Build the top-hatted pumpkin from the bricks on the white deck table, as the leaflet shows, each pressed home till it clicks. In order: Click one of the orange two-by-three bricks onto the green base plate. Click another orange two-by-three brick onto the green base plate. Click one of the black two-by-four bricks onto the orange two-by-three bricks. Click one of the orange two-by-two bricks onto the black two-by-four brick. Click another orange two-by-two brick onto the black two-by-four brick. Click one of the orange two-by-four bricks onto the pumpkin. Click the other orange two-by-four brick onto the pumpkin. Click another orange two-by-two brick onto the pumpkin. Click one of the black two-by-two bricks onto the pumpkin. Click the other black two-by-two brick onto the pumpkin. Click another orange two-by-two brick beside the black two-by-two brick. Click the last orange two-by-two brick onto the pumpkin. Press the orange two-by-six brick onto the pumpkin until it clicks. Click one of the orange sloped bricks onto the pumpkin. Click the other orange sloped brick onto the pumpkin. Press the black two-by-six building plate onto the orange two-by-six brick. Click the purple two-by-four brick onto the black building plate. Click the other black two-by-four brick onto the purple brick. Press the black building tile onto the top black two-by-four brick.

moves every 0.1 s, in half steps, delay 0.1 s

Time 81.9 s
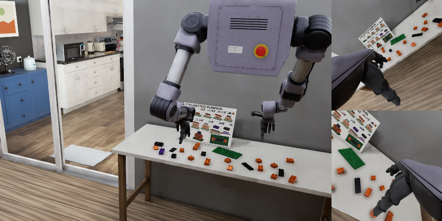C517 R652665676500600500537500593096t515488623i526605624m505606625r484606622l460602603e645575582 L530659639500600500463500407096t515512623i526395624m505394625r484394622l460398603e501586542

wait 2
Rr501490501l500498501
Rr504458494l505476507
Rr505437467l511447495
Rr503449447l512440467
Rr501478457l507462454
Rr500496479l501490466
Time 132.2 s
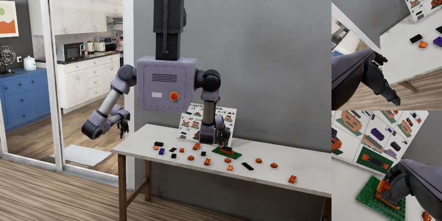C517 R606712752500600500563500578025t514526624i522567626m505567625r488543556l472540551e564661656 L434693735500600500482500402096t515512623i526395624m505394625r484394622l460398603e406646633

hold
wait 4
R500514500
R500526500500502500500
R500524500
R501514498
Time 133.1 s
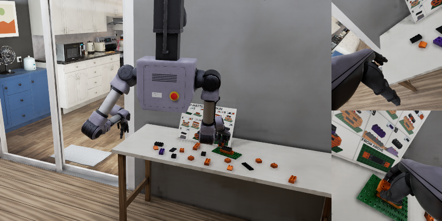C517 R606715752499600500564500577025t514526624i522567626m505567625r488543556l472540551e564661656 L434693735500600500482500402096t515512623i526395624m505394625r484394622l460398603e406646633

R501508498
R501506498
R501508498
R501508498
R499510497502502501500
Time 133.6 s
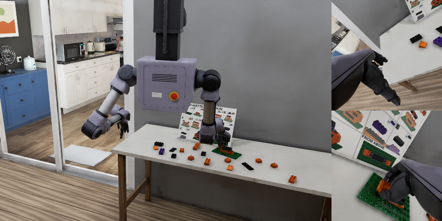C517 R606718752500600500564500577025t515526624i522567626m505567625r488543556l472540551e564661656 L434693735500600500482500402096t515512623i526395624m505394625r484394622l460398603e406646633

R499510497
R500512496502500504500
R500512493503500507500
R500510493503500507500
R500510493503500507500
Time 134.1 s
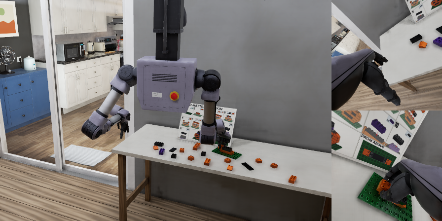C517 R606719751497600503564500577025t515526624i522567626m505567625r488543556l472540551e565662655 L434693735500600500482500402096t515512623i526395624m505394625r484394622l460398603e406646633

R499510495501500505500
R499510495
hold
hold
R498504499494500494500t502517495i499490497m500492497
R497500501493500489500t500500501i500499500m500499500
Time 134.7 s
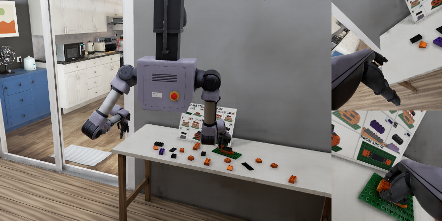C517 R606719751494600505564500577025t515526624i522567626m505567625r488543556l472540551e566662654 L434693735500600500482500402096t515512623i526395624m505394625r484394622l460398603e406646633

R499500502493500491500t500499500i500501500m500501500
R499500502
Rt500501499i500501500m500501500
Rt500500499i500501500m500501500
Rt500496500i501505500m500505500
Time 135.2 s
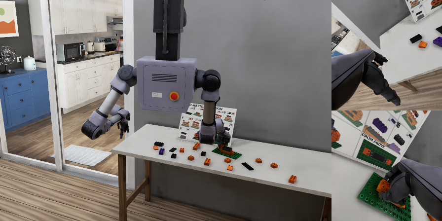C517 R606719751500600500564500577030t514523624i522568626m505568625r488543556l472540551e564661656 L434693735500600500482500402096t515512623i526395624m505394625r484394622l460398603e406646633

Rt500493500i501508500m500508500r500498505l500499504
Rm500508500r500499505
Rm500504500r500500506l500499504
Rt501499500r500499506l500499504
Rm500499500l500499504
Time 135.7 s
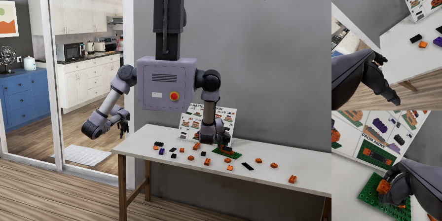C517 R606719752500600500564500577045t514517624i523576626m505577625r488541562l473539555e564661656 L434693735500600500482500402096t515512623i526395624m505394625r484394622l460398603e406646633

Rr500499503l500499504
Rt500501500l500499502
hold
hold
R501486498
R505474496500502500500
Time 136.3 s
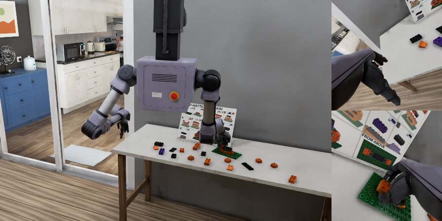C517 R606718752500600500564500577044t515517624i523576626m505576625r489540566l473538559e564661656 L434693735500600500482500402096t515512623i526395624m505394625r484394622l460398603e406646633

R519466488500506500500
R538464476500512500500
R564470459500520500500
R588482443500526500500
R600492434500530500500
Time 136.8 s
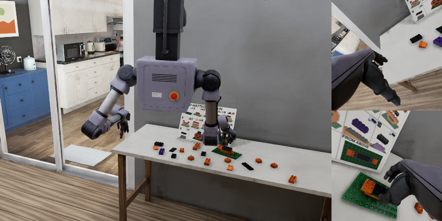C517 R617710745500600501573500569044t515517624i523576626m505576625r489540566l473538559e570662652 L434693735500600500482500402096t515512623i526395624m505394625r484394622l460398603e406646633

R607494431500532500500
R608496429498532499500
R608498429497532501500
R607502431498532499500
R599506436498532499500
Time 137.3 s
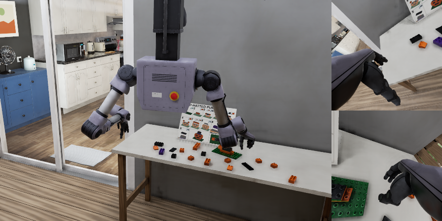C517 R645709725499600500590501544044t515517624i523576626m505576625r489540566l473538559e591658638 L434693735500600500482500402096t515512623i526395624m505394625r484394622l460398603e405646633

R581516446500526500500
R561522460500520500500
R540522472498514499500
R520518486498508499500
hold
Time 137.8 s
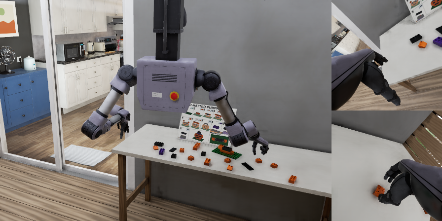C517 R663714713499600500597501526044t515517624i523576626m505576625r489540566l473538559e603653633 L434693735500600500482500402096t515512623i526395624m505394625r484394622l460398603e406646633

R500504500501502498500
hold
hold
R499514502
R499530502500502500500
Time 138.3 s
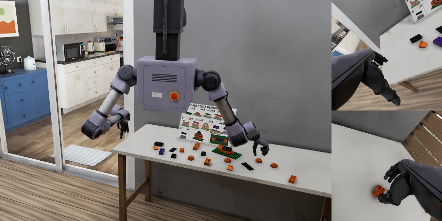C517 R663715713500600500597500525044t515517624i523576626m505576625r489540566l473538559e603653634 L434693735500600500482500402096t515512623i526395624m505394625r484394622l460398603e406646633

R497538501
R497538501t500501500i500497499m500498500
R500532500t500505500i499493499m500495500
R500522500t500508500i499491500m500492500
R500510500t500511500i499490500m500490500
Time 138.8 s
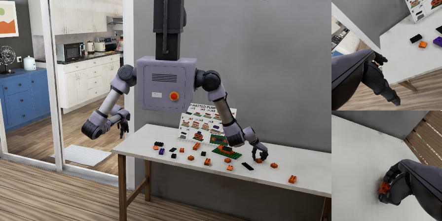C517 R663724713500600500597500524037t515520624i523572625m505573625r489540566l473538559e599655638 L434693735500600500482500402096t515512623i526395624m505394625r484394622l460398603e406646633

Rt500511500i499491500m500490500
Rt500499500i500499500m500499500
Rt501512496i500494498m500495497r500500499l500500499
Rt503526491i499488496m500489495r500500497l500500497
R500502500t504535486i499483494m500485493
Rt504533487r500500497
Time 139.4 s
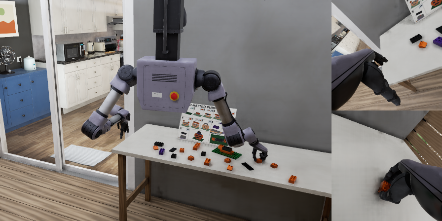C517 R662725713500600500597500524027t515525624i522566625m505567625r489540564l473538558e599655638 L434693735500600500482500402096t515512623i526395624m505394625r484394622l460398603e406646633

R500498500t504534487i498481494m500483493r500500497l500500498
R496490502500498500500t504533487l500500498
R489480507500494500500r500500497l500500498
R470468519500484500500l500501498
R446460533500474500500r500501497l500501498
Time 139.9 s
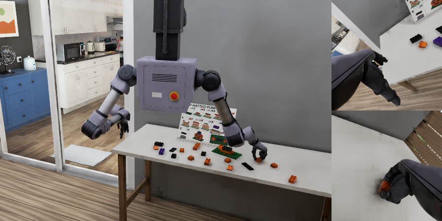C517 R661723714500600500597500526025t515526624i522566626m505566625r489540560l473538554e599655637 L434693735500600500482500402096t515512623i526395624m505394625r484394622l460398603e406646633

R421460546499462502500
R403464556499454502500r500501498l500501498
R398468562502454501500
R397472564502454501500
R410484553502460501500r500502499l500501499
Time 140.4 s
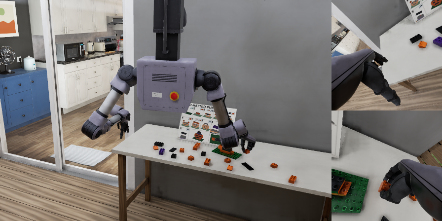C517 R640713727500600500582500557025t515526624i522566626m505567625r488541557l472539552e590659636 L434693735500600500482500402096t515512623i526395624m505394625r484394622l460398603e406646633

R431496541502468501500
R458504524499478502500
R477506514499488502500
R491506507
hold
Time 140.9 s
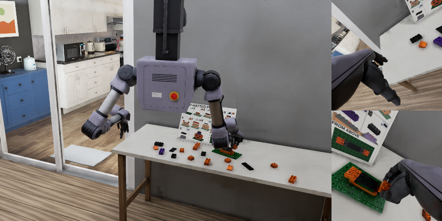C517 R624711737499600500565500576025t515526624i522566626m505567625r488543556l472540551e581661641 L434693735500600500482500402096t515512623i526395624m505394625r484394622l460398603e406646633

hold
hold
hold
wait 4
R500514500503498499500
R500526500
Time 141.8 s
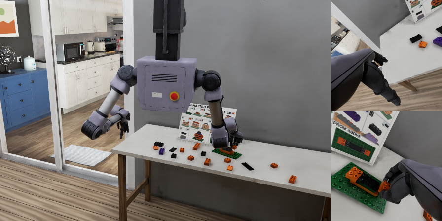C517 R624712737499600500564500576025t515526624i522566626m505567625r488543556l472540551e581661641 L434693735500600500482500402096t515512623i526395624m505394625r484394622l460398603e406646633

R498524499503500499500
R496514502
R497508501
R499506502
R500508500
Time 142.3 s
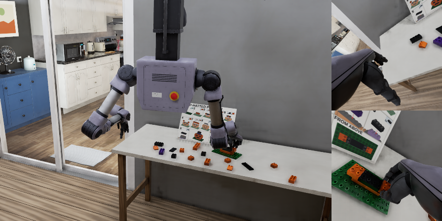C517 R624717737500600502564499577025t515526624i522566626m505567625r488543556l472540551e579662641 L434693735500600500482500402096t515512623i526395624m505394625r484394622l460398603e406646633

R500508500
R498510499498500499500
R497510498497500498500
R497512498495500497500
R495512497495500497500
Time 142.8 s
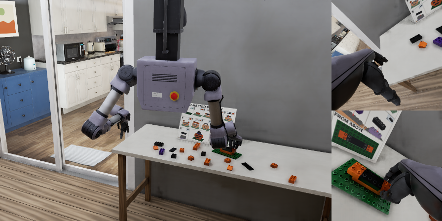C517 R624718737501600501564499577025t515526624i522566626m505567625r488543556l472540551e579662642 L434693735500600500482500402096t515512623i526395624m505394625r484394622l460398603e406646633

R495510497496500495500
R495510497494500494500
hold
hold
hold
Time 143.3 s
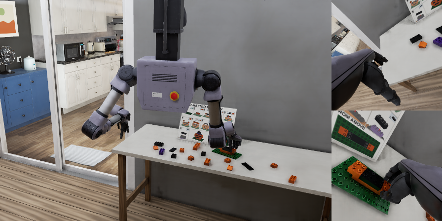C517 R623719737505600498564499577025t515526624i522566625m505567625r488543556l472540551e577662644 L434693735500600500482500402096t515512623i526395624m505394625r484394622l460398603e406646633

R499504497503500507500t504526491i499486495m500487495
R501500498508500510500t501509498i500495499m500496499
R501500498507500509500t500499500i500501500m500501500
R500500500
Ri500501500
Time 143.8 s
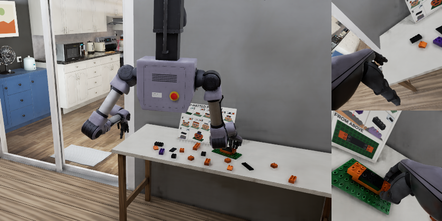C517 R623718737499600502564499577029t515524624i522568626m505568625r488543556l472540551e579662642 L434693735500600500482500402096t515512623i526395624m505394625r484394622l460398603e406646633

R500500500t500500499m500501500
Rt500498500i500503500m500503500
Rt500494500i501507500m500507500r500499503l500499502
Rt500493501i501508500m500508500r500497506l500499504
Rt500495500m500505500r500497506l500499504
Ri500502500r500498506l500499505
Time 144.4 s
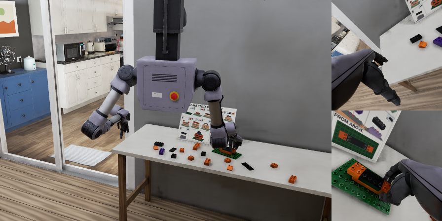C517 R623718737499600502564499577041t514519624i523574626m505575625r488542558l472539552e579662642 L434693735500600500482500402096t515512623i526395624m505394625r484394622l460398603e406646633

Rt501500500r500500505l500499504
Rl500499504
Rr500500502
hold
hold
R500488500
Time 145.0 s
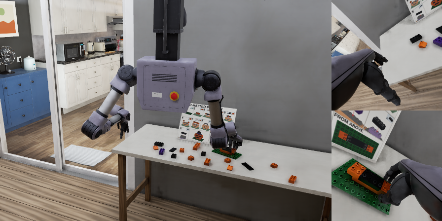C517 R624718737499600502564499577045t515517624i523576626m505576625r489540566l473538559e579662642 L434693735500600500482500402096t515512623i526395624m505394625r484394622l460398603e406646633

R504474498
R520468486500504500500
R541468474500508500500
R568478457500512500500
R589492441500516500500
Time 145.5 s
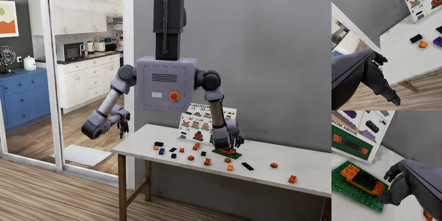C517 R628712734499600502566499575045t515517624i523576626m505576625r489540566l473538559e584661639 L434693735500600500482500402096t515512623i526395624m505394625r484394622l460398603e406646633

R602502431498520499500
R610506426497522501500
R614508426499520502500
R610508428500520500500
R609508427498520499500
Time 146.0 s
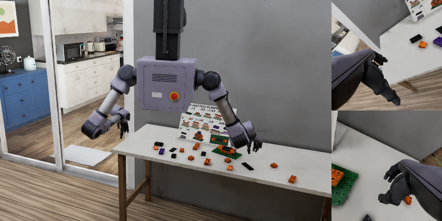C517 R655712716499600501578500562045t515517624i523576626m505576625r489540566l473538559e605651625 L434693735500600500482500402096t515512623i526395624m505394625r484394622l460398603e405646633

R601508432498520499500
R589506441498518499500
R570506453498514499500
R547504468499508497500
R527502481501504498500
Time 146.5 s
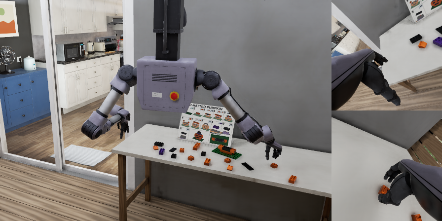C517 R680714699499600500588501548045t515517624i523576626m505576625r489540566l473538559e618640620 L434693735500600500482500402096t515512623i526395624m505394625r484394622l460398603e406646633

R511502493500502500500
hold
hold
hold
hold
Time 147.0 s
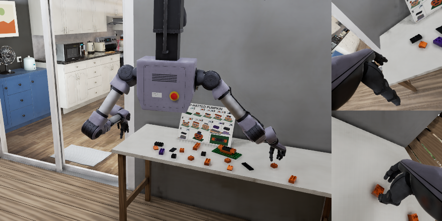C517 R683715696499600500589500546045t515517624i523576626m505576625r489540566l473538559e619639620 L434693735500600500482500402096t515512623i526395624m505394625r484394622l460398603e406646633

hold
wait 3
R499514502500502500500
R497530501
R497538501500502500500
R498538499t500502500i500497500m500498500
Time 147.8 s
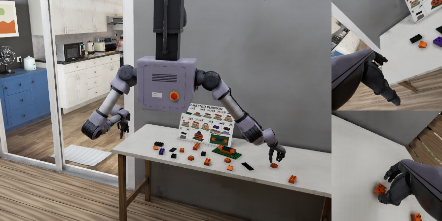C517 R683719697499600500589501546045t515517624i523576626m505576625r489540566l473538559e617641622 L434693735500600500482500402096t515512623i526395624m505394625r484394622l460398603e406646633

R500532500t500505500i499494500m500495500
R500524500t500508500i499491500m500491500
Rt500511500i499490500m500490500
Rt500511500m500489500
Rt500499500i500498500m500499500
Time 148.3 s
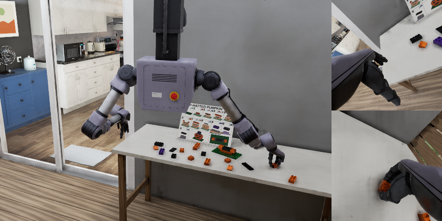C517 R683725697499600500589501545029t515524625i522567626m505568626r489540566l473538559e614645626 L434693735500600500482500402096t515512623i526395624m505394625r484394622l460398603e406646633

Rt501513496i499492497m500495497r500500499l500500499
R500502500t502526491i499486495m500489494r500500497l500500497
Rt504535486i499483494m500485493
R500498500i499483494r500500497
R499486502t504534486i498481493m500483493r500500497l500500498
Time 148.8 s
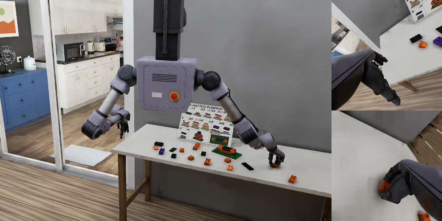C517 R683725697499600500589500545026t515526624i522566625m505566625r489540563l473538556e614645626 L434693735500600500482500402096t515512623i526395624m505394625r484394622l460398603e406646633

R493472503500498500500t504534487l500500498
R480456514500494500500r500500497l500500498
R461450526500490500500l500501498
R437454544500488500500r500501497l500501498
R417464557499486502500
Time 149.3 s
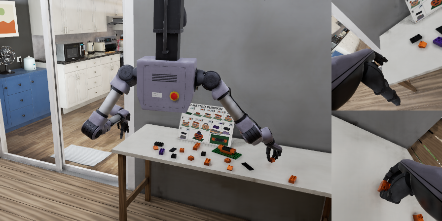C517 R677715701500600500587500550025t515526624i522566625m505566625r489540559l473539554e616642621 L434693735500600500482500402096t515512623i526395624m505394625r484394622l460398603e406646633

R401474569499484502500r500501498l500501498
R396482573500482500500
R389486576502482501500
R388490575501482503500r500501499l500501499
R391490573499482502500
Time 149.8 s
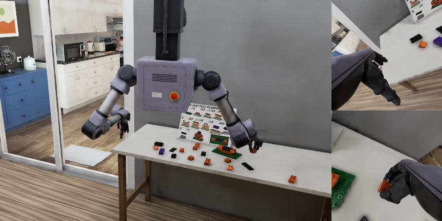C517 R650709720500600500578500562025t515526624i522566625m505566625r488541557l472540551e604652626 L434693735500600500482500402096t515512623i526395624m505394625r484394622l460398603e406646633

R392490575500482500500
R393492574500482500500
R398496569499484502500
R414502558501486503500
R436510545502488501500
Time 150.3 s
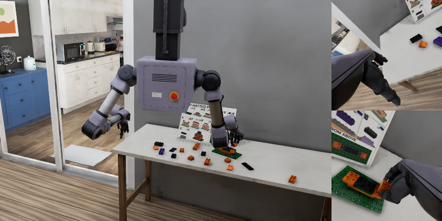C517 R622707739499600500568501574025t515526624i522566625m505566625r488542556l472540551e581661643 L434693735500600500482500402096t515512623i526395624m505394625r484394622l460398603e406646633

R461512526
R478512513500496500500
R492506505
R499504502
hold
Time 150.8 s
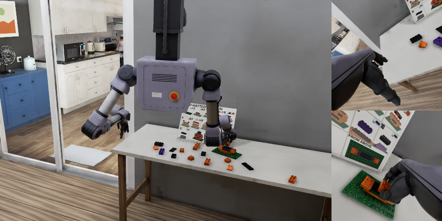C517 R615710745499600500564500577025t515526624i522566625m505566625r488542556l472540551e572662649 L434693735500600500482500402096t515512623i526395624m505394625r484394622l460398603e406646633

hold
hold
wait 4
R500510500500502500500
R500518500
R498516499499502502500
